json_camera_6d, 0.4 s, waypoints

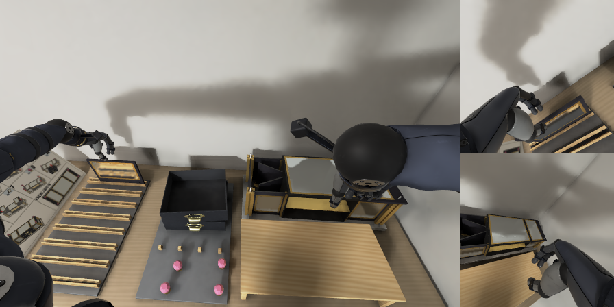R 231 90 435, 0 73 68, 77 -44 47, 28, tips 15 25 124, 24 68 126, 6 68 125, -10 40 66, -21 40 60. L -491 6 831, 0 73 68, -7 68 -73, 22, tips 15 -28 125, 24 -65 125, 6 -66 126, -10 -40 66, -21 -39 60. Base. Head 20 43. Camera 759, 0 -73 -68
{"right": {"position": [0.231, 0.090, 0.435], "rotation": [-0.642, -0.523, 0.560, 0.766, -0.436, 0.472], "gripper": 0.028, "thumb": [0.015, 0.025, 0.124], "index": [0.024, 0.068, 0.126], "middle": [0.006, 0.068, 0.125], "ring": [-0.010, 0.040, 0.066], "little": [-0.021, 0.040, 0.060]}, "left": {"position": [-0.491, 0.006, 0.831], "rotation": [0.997, 0.046, -0.055, -0.071, 0.680, -0.730], "gripper": 0.022, "thumb": [0.015, -0.028, 0.125], "index": [0.024, -0.065, 0.125], "middle": [0.006, -0.066, 0.126], "ring": [-0.010, -0.040, 0.066], "little": [-0.021, -0.039, 0.060]}, "base": [0.000, 0.000, 0.000], "head": [0.350, 0.748]}

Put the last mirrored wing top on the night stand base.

{"right": {"position": [0.232, 0.090, 0.436], "rotation": [-0.643, -0.523, 0.560, 0.766, -0.436, 0.472], "gripper": 0.028, "thumb": [0.015, 0.025, 0.124], "index": [0.024, 0.068, 0.126], "middle": [0.006, 0.068, 0.125], "ring": [-0.010, 0.040, 0.066], "little": [-0.022, 0.040, 0.059]}, "left": {"position": [-0.488, 0.042, 0.865], "rotation": [0.997, 0.047, -0.055, -0.072, 0.679, -0.731], "gripper": 0.022, "thumb": [0.015, -0.028, 0.125], "index": [0.024, -0.065, 0.125], "middle": [0.006, -0.066, 0.126], "ring": [-0.010, -0.040, 0.066], "little": [-0.021, -0.039, 0.060]}, "base": [0.000, 0.000, 0.000], "head": [0.349, 0.748]}
